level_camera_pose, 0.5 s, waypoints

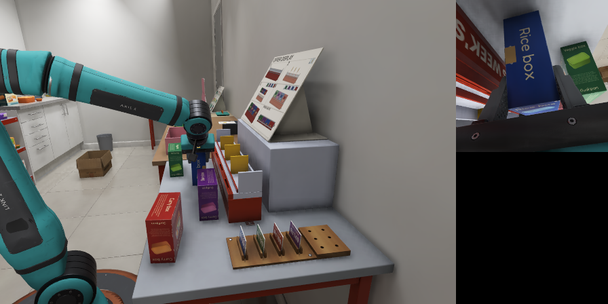R -115 300 895, -9 79 61, -99 0 -15, 53. Camera 399, 0 29 96, 100 2 0
R471575474491579561401500485053

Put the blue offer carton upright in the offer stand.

R475560471491577563402480510043
